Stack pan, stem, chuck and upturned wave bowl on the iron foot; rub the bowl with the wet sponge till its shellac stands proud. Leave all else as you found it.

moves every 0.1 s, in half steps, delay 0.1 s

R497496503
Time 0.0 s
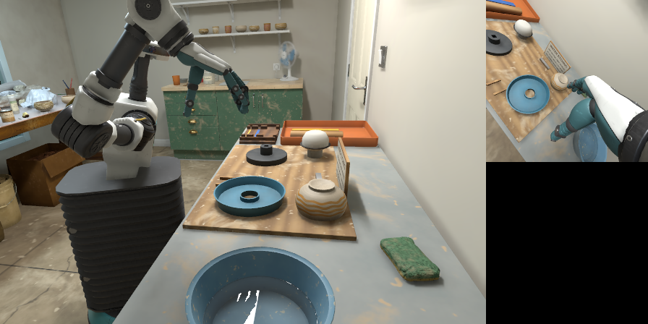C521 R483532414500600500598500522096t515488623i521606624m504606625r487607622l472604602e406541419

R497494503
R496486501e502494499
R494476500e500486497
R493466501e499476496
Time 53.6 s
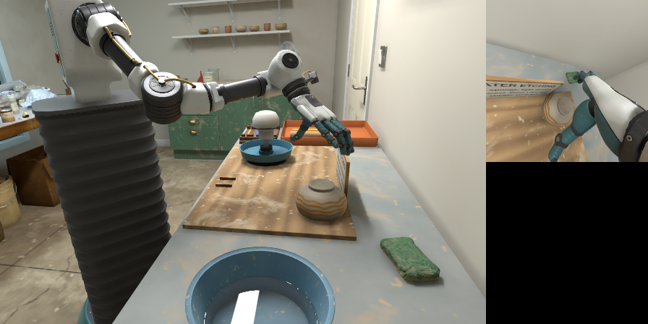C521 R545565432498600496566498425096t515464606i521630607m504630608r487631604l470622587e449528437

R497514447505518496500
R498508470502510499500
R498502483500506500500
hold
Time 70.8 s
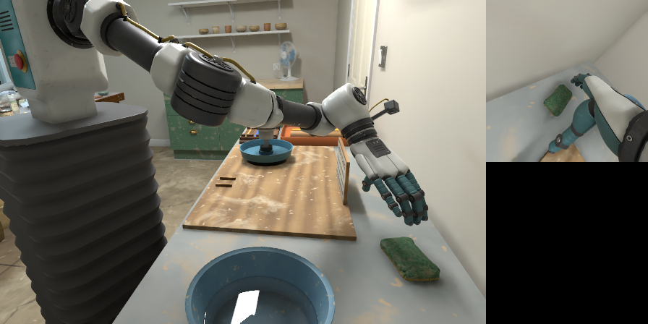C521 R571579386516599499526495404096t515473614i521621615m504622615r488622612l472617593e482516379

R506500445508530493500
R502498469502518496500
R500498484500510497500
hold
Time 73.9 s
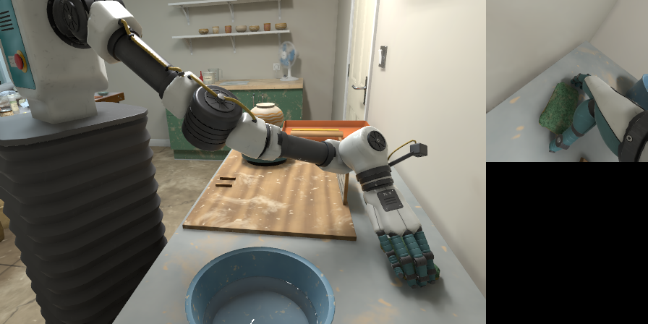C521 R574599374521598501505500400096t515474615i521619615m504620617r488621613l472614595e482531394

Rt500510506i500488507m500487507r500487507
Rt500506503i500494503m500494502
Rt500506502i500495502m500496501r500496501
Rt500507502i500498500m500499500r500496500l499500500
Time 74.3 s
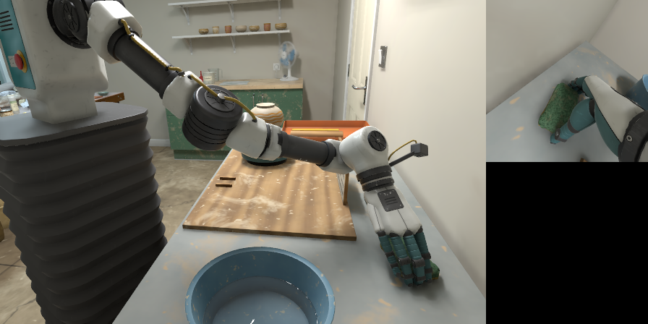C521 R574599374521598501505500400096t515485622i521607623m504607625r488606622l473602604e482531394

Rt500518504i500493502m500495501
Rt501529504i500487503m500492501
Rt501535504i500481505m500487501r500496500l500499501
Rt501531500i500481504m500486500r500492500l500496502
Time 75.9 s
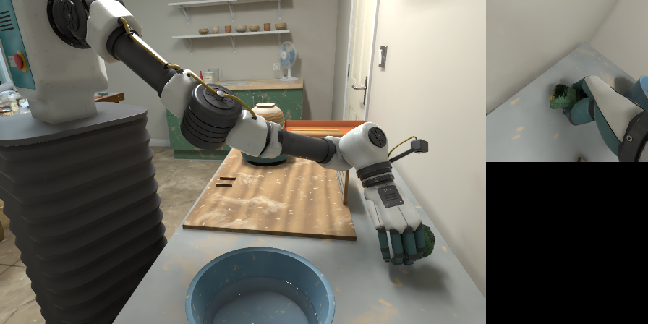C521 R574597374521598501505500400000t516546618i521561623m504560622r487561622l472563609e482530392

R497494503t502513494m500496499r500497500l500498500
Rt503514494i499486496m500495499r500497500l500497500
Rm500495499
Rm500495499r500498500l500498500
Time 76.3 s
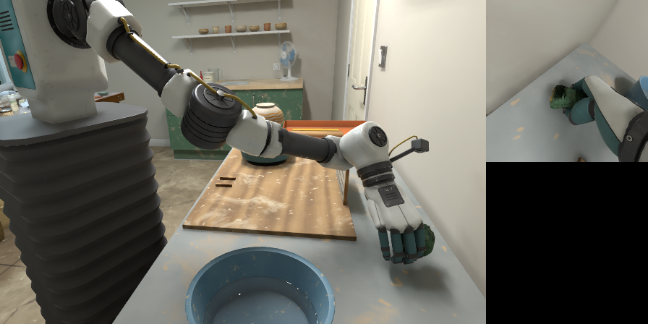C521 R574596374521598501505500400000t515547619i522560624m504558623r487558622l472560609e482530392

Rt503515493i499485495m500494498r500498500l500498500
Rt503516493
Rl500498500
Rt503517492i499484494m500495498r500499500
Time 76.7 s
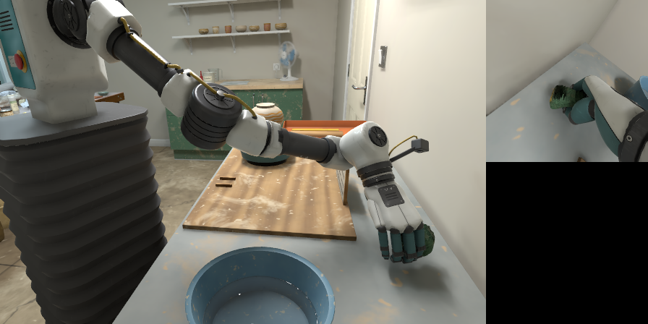C521 R574596374521598501505500400000t516547620i522560625m504556623r487556622l472558609e482530392

Rr500498500
R496480501m501494498l500499500
R496452501
R497424500498500504500
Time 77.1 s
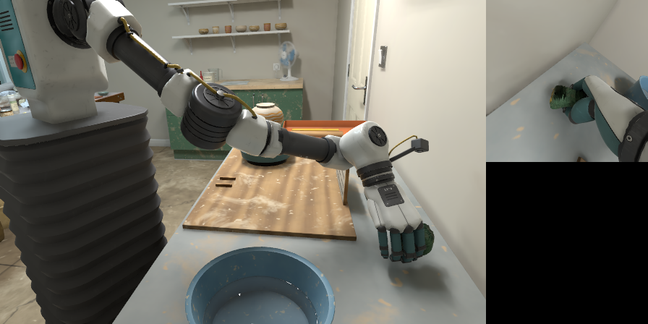C521 R574594374521598501505500400000t516547620i523560625m504556624r487554622l472556609e482527389

R498404501498500510500t503517492
R500406503499500517500
R501422502500500524500i497484494
R500448503501500526500t503518491m500494497l500499500
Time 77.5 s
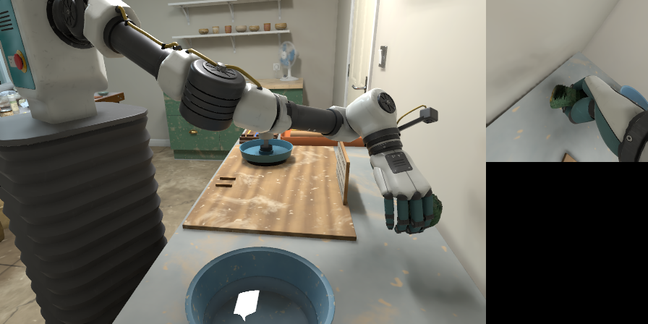C521 R574578373515599500505499400000t516547620i523560625m505556624r487553622l472556609e485518384

R497468503498500520500i498483494
R495484504499500511500
hold
Rr500499500
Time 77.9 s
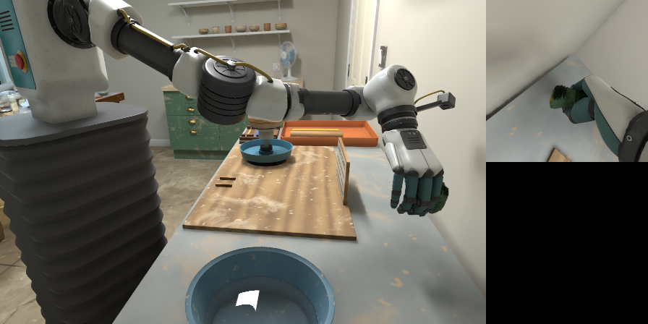C521 R574571374500600500505500400000t516547620i521560625m504555624r487553622l472555609e490519393

hold
hold
hold
hold
R493496501
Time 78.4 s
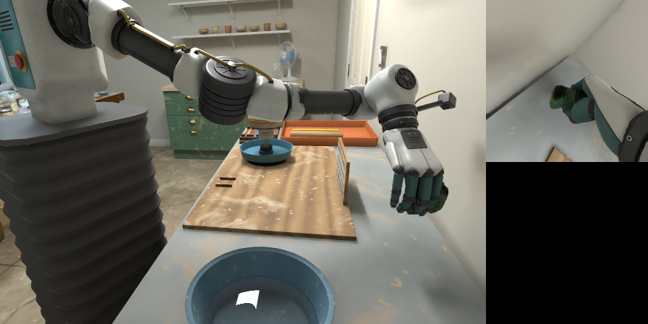C521 R574571374500600500505500400000t516547620i521560625m504555624r487553622l472555609e490519393

hold
hold
hold
B500501497
B500503487
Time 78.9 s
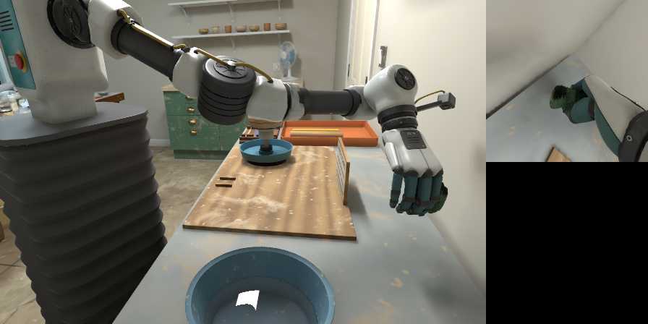C521 R574571374500600500505500400000t516547620i521560625m504555624r487553622l472555609e490519392

B500506474
B501510460
B501513448
B502515438
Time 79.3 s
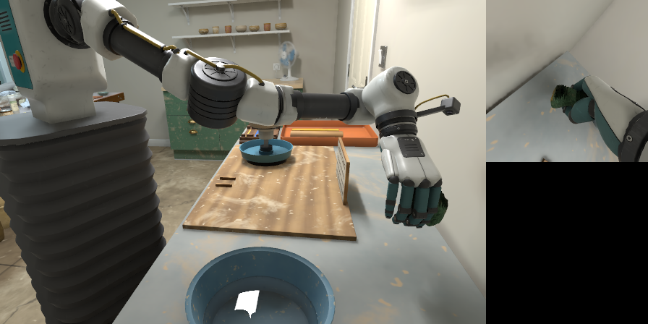C521 R564572359500600500496500400000t516547620i521560625m504555624r487552622l472555609e479519383

B502516431
B502518425
B502518423
B502518425
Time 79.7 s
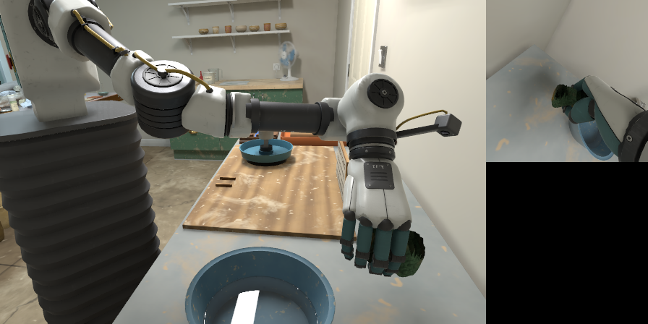C521 R540571333500600500478500402000t516547620i521560625m504555624r487552622l472555609e464519374

B502517428
B502516435
B502514443
B501511454
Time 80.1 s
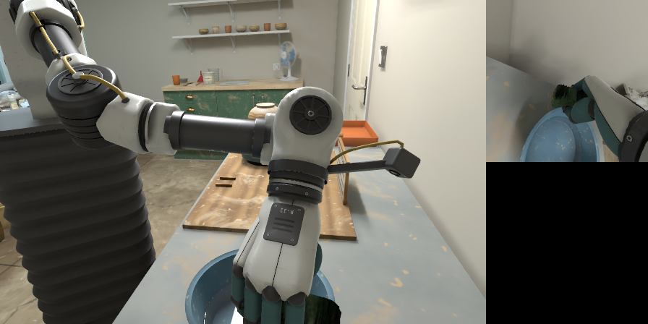C521 R502571307500600500456500410000t516547620i521560625m504555624r487552622l472555609e436519363

B500508466
B500504481
hold
hold
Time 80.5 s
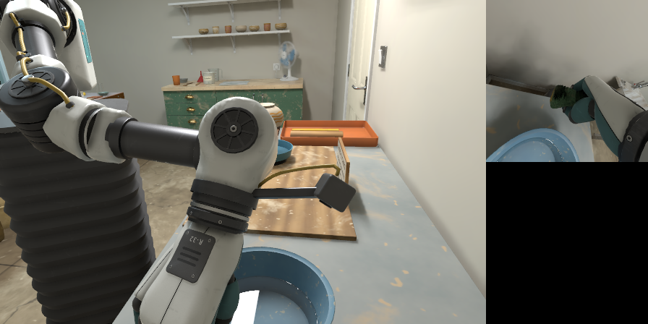C521 R487571300501600500449500414000t516547620i521560625m504555624r487552622l472555609e428519362

hold
Rm500494498
hold
hold
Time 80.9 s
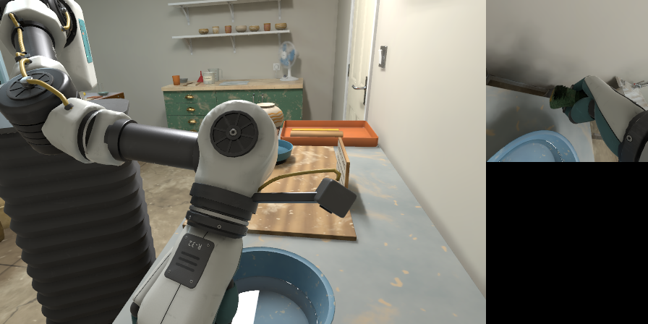C521 R488572299500600500449500414000t516547620i521560625m504555624r487552622l472555609e428519362

Ri499482493m501494497
hold
Rt503519491
hold
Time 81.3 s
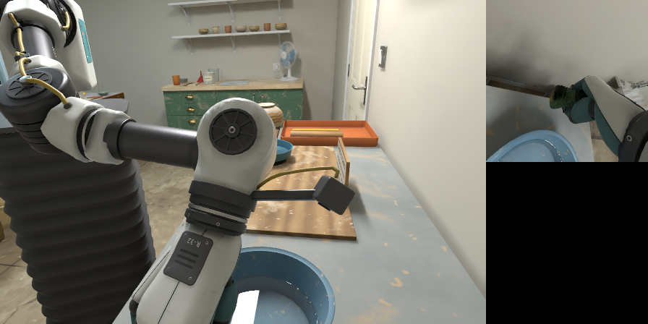C521 R488571300500600500449500414000t516547620i522560625m504555624r487552622l472555609e428519362

R497496505
R502494517500486506500m500493497l500499500
R510494533500470513500
R516494547500456518500
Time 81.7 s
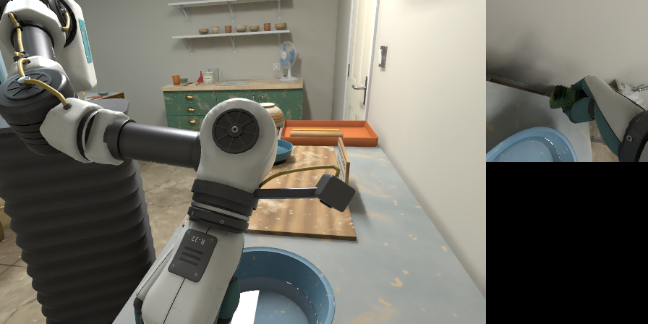C521 R488571301497600500455499411000t516547621i522560625m504555624r487552622l472554609e427519361

R520496554500448521500r500499500
R521494556498446523500
R521494553500448521500
R523496554500446521500
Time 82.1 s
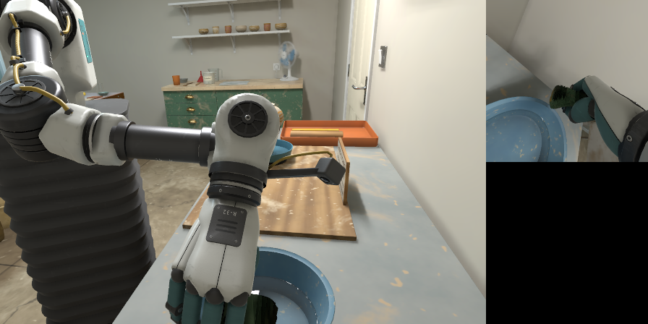C521 R493571312482598495491494401000t516547621i522560625m504555624r487552622l472554609e424521361

R521496556501446523500
R521496556501446523500
R521496556500446521500
R518498548500454518500
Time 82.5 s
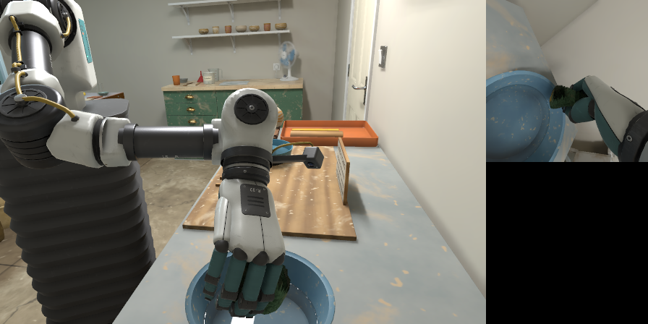C521 R498571324469594484536496407000t516547621i522560625m504555624r487552622l472554609e422525363

R513496539500464516500
R511496528499474511500
R506496516500484506500
R502496509
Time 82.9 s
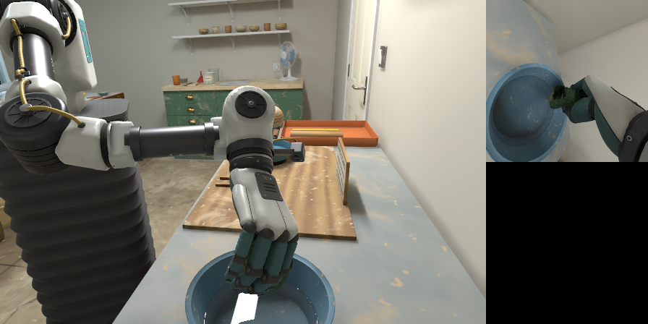C521 R500570330465591477554499416000t516547621i522560625m504555624r487552622l472554609e422528364

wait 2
R498496501500500500500
hold
R498498501
R500516503
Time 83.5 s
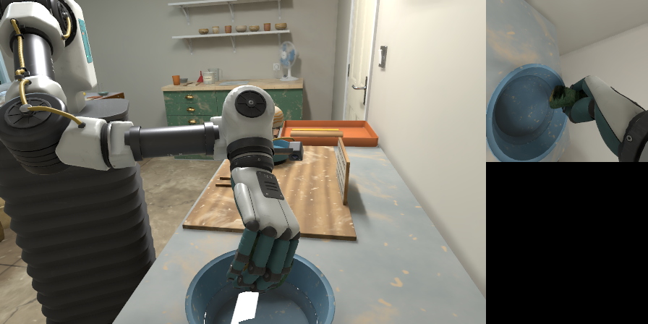C521 R500570330465591476555500417000t516547621i522560625m504555624r487552622l472554609e421528364

R500538503
R498556504
R500564503
R498570501
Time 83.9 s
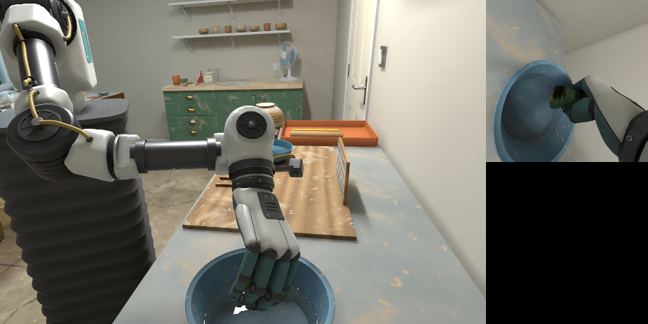C521 R500582330465591477555500417000t516547621i522560625m504555624r487552622l472554609e422535370

R498568501
R498558504
R498542504
R498524501
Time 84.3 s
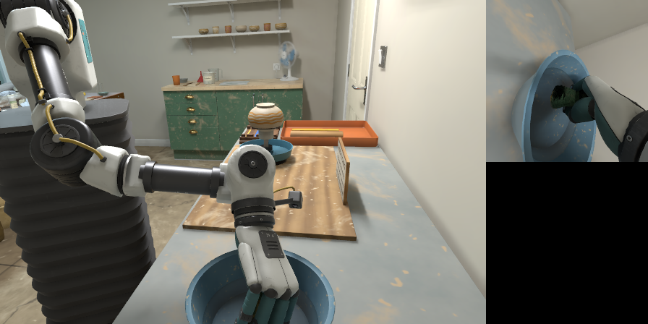C521 R500594330465591477555500417000t516547621i522560625m504555624r487552622l472554609e423540376

R498514501
R498506501
R498498501
R498482501
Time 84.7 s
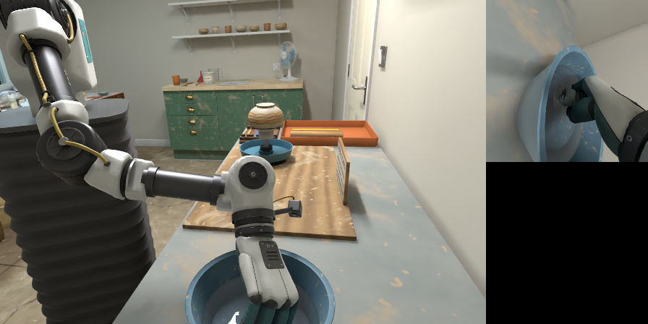C521 R500597330465591476555500417000t516547621i522560625m504555624r487552622l472554609e424541378

R498462501
R498448501
R498442501
R498432504
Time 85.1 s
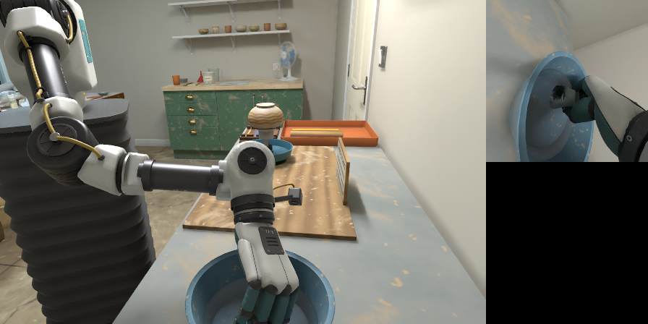C521 R500588330465591476555500417000t516547621i522560625m504555624r487552622l472554609e423538374

R500420503
R498424501
R498436501
R498456501
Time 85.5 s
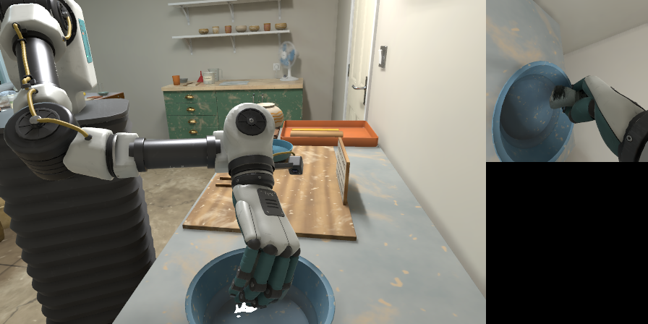C521 R500575330465591476555500417000t516547621i522560625m504555624r487552622l472554609e422532368

R500474503
R498486501
R498492501
hold
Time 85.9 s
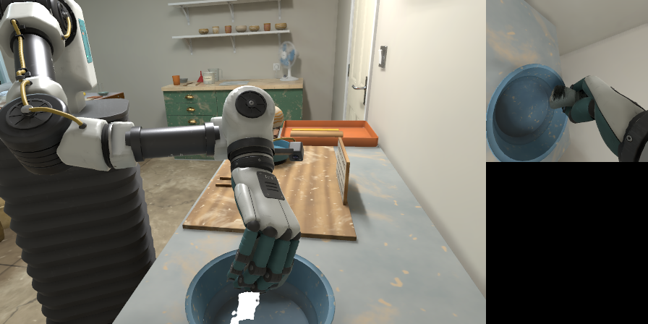C521 R500570330465591476555500417000t516547621i522560625m504555624r487552622l472554609e422528364

hold
hold
hold
R500498503
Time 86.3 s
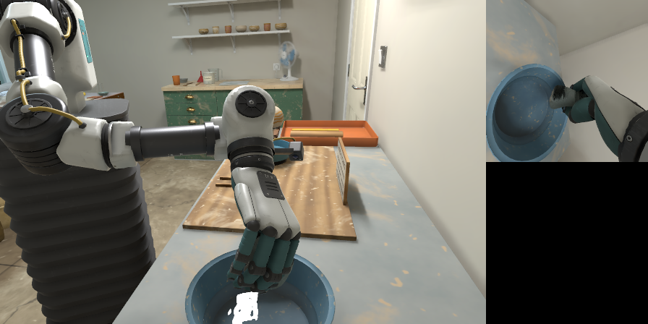C521 R500570330465591477555500417000t516547621i522560625m504555624r487552622l472554609e422528364

R501498502
hold
R498496501
hold
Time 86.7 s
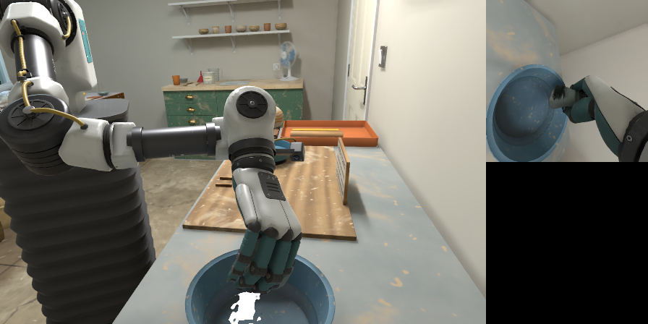C521 R500571330465591477555500417000t516547621i522560625m504555624r487552622l472554609e422528365

hold
R498468501
R500440503
R500428503
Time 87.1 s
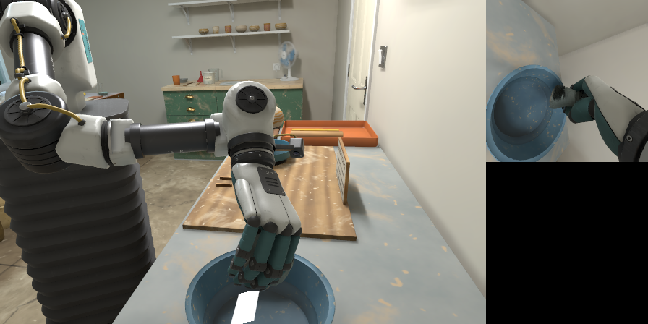C521 R501565330465591476555500417000t516547621i522560625m504555624r487552622l472554609e422524362

R497438503
R497456503
R498474501
R498488501
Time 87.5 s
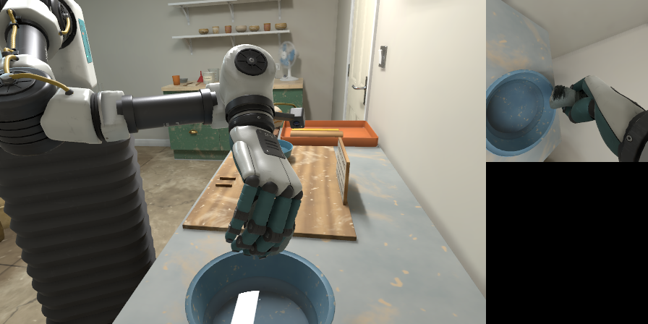C521 R500556330465591476555500417000t516547621i522560625m504555624r487552622l472554609e422517358

hold
hold
B500500501
B500499508
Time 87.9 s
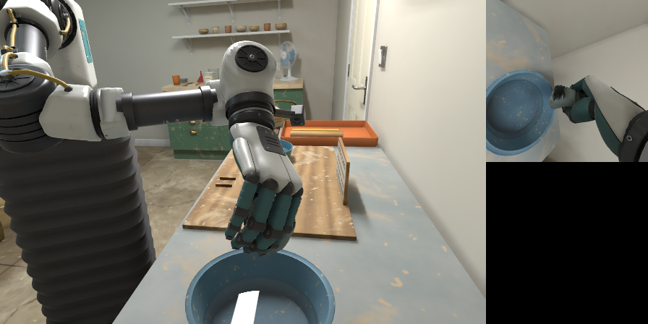C521 R500556330465591477555500417000t516547621i522560625m504555624r487552622l472554609e422517358

B501498520
B502497534
B503496547
B503495557
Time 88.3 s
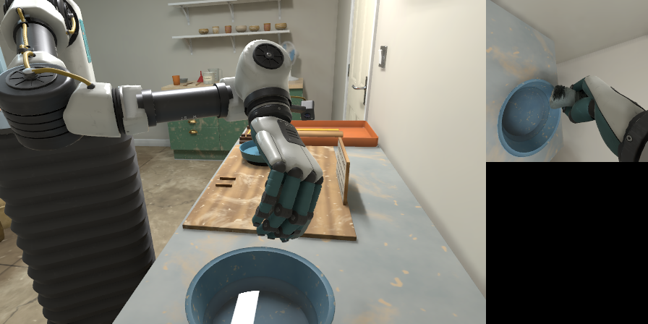C521 R510556338467591474561500421000t516547621i522560625m504555624r487552622l472554609e429517360

B503495566
B504494572
B504494576
B504494576
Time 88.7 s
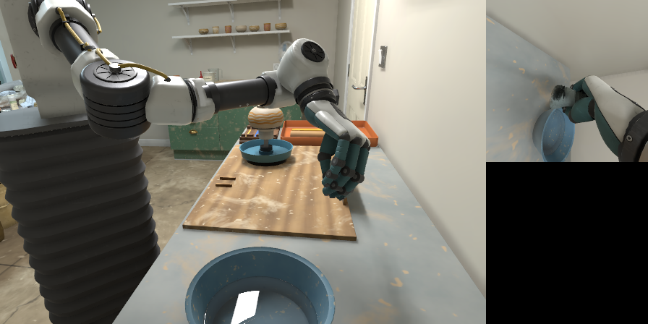C521 R536556366472591468576500435000t516547621i522560625m504555624r487552622l472554609e450517370

B504494575
B504494572
B503494565
B503495556
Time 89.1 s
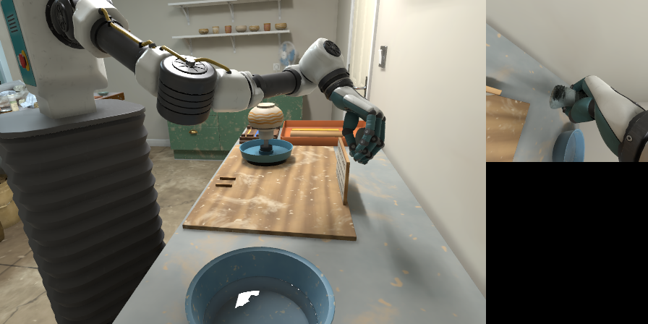C521 R557556402480591463588500452000t516547621i522560625m504555624r487552622l472554609e473517387

B502496545
B502498533
B501499519
hold
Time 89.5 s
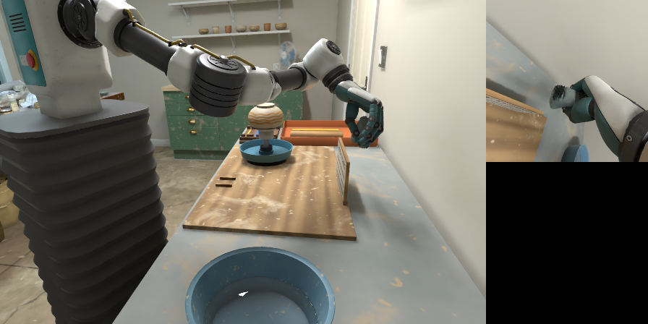C521 R566556423485591460593500463000t516547621i522560625m504555624r487552622l472554609e485517400

hold
hold
hold
hold
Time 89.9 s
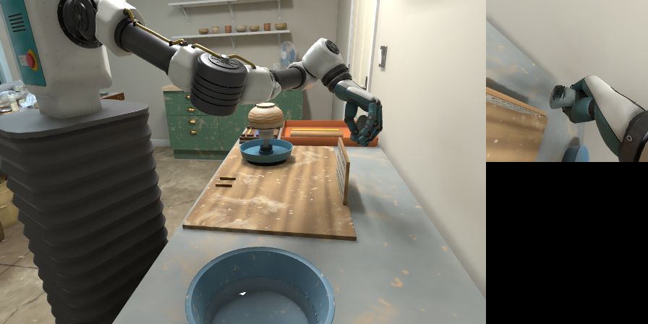C521 R565556424485591461593500464000t516547621i522560625m504555624r487552622l472554609e485517401

hold
hold
R485498523503492500500
R471500549506480500500
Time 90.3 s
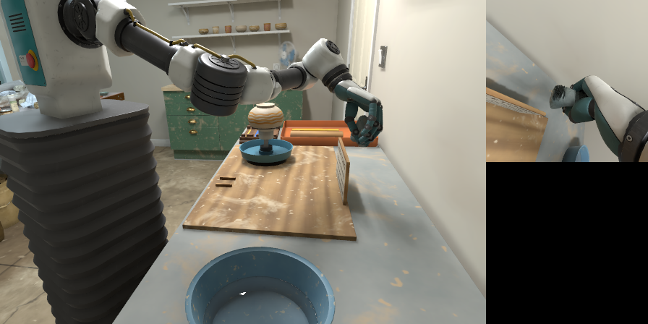C521 R565556424485591461593500464000t516547621i522560625m504555624r487552622l472554609e485517401

R456500575510470499500
R447502592514462501500
R441504603515458503500
R439506607515458503500
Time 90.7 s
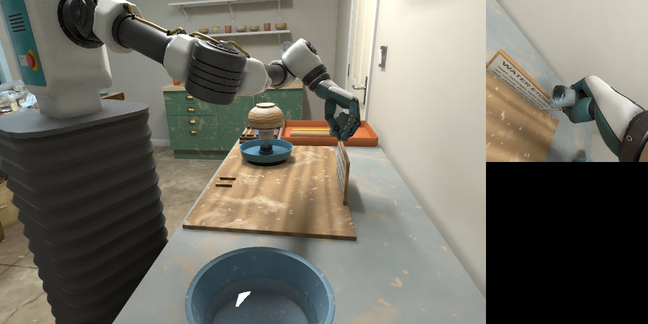C521 R557557441494593465599502487000t516547621i522560625m504555624r487552622l472554609e485511396

R442508608515458503500
R445508608515458503500
R445506608515458503500
R444506606514458501500
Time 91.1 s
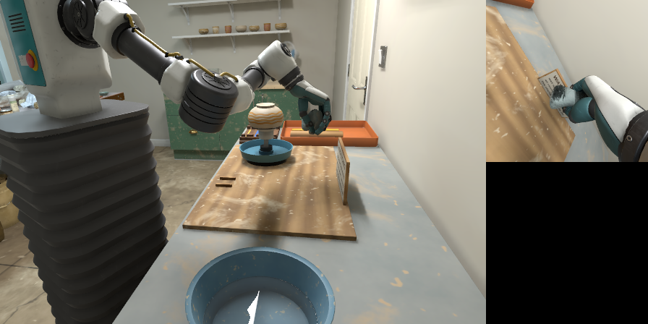C521 R545559463501597475598503519000t516547621i522560625m504555624r487552622l472554609e480524401

R447506598514462501500
R452504586513466500500
R464502565510474499500
R475502545507482502500
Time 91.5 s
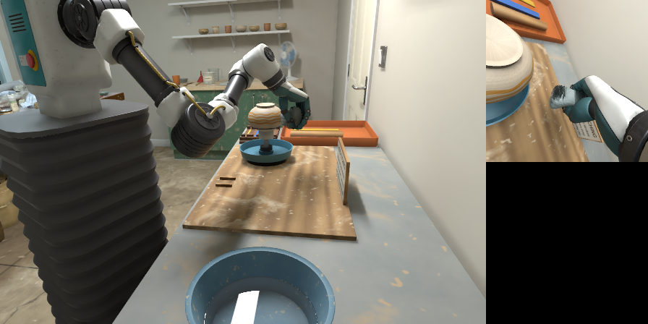C521 R534561484507599486589500546000t516547621i522560625m504555624r487552622l472554609e470545417

R487500527504488502500
R492500515
R494498508
hold
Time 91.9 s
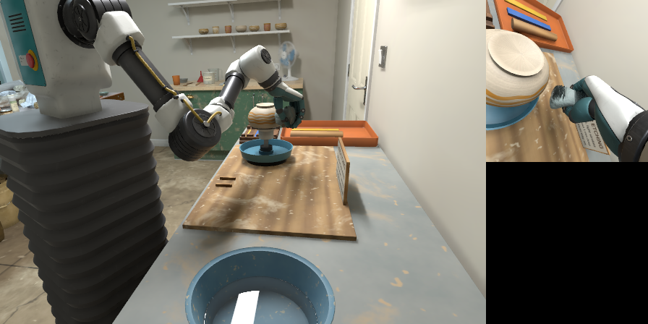C521 R532561488507599488586500551000t516547621i522560625m504555624r487552622l472554609e468548421

hold
hold
R493500511
R488504520
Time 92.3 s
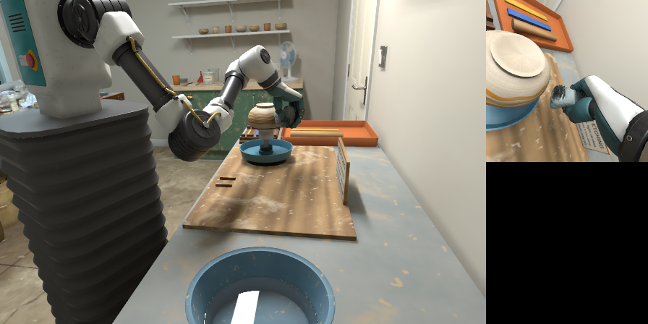C521 R532561488507599488586500550000t516547621i522560625m504555624r487552622l472554609e468548421

R487504527500498500500
R488502526
R490500519
R492500512
